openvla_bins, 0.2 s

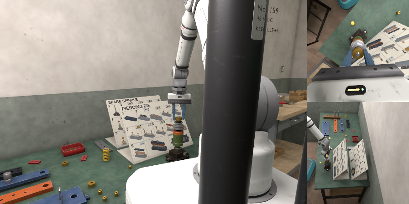R 128 77 940, 0 98 17, -100 -1 3, 35. Base. Camera 462, 0 -98 -18

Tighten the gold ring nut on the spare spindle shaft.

128 128 128 128 218 145 2 128 128 128
